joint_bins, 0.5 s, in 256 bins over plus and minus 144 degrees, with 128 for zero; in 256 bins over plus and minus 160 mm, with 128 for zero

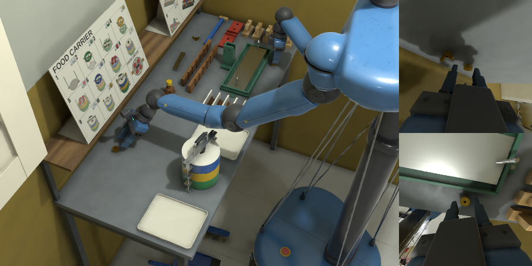R joints 21 12 100 3 -110 -51, 482 -361 860, 4 3 -100, 51 -86 0, 38. L joints 7 39 48 -32 -62 -124, 731 397 859, 38 52 -77, -81 59 0, 38. Torso joints 682. Base. Camera -222 1287 2315, 37 -55 -74, -83 -56 0

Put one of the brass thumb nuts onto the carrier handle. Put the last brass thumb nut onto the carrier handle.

128 128 128 128 128 128 103 130 131 123 128 131 128 102 128 128 128 128
